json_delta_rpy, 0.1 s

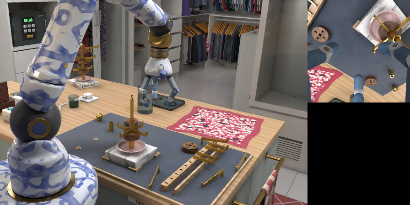R 490 -55 214, 0 2 -100, -20 98 2, 66, tips 0 -41 147, 35 21 146, -36 20 147. Base. Camera -376 -604 572, 79 51 -34, 55 -83 3

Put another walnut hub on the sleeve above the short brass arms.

{"arm": {"position": {"x": 12.7, "y": -11.1, "z": -19.0}, "rotation": {"roll": -0.1, "pitch": -0.1, "yaw": -9.6}}}
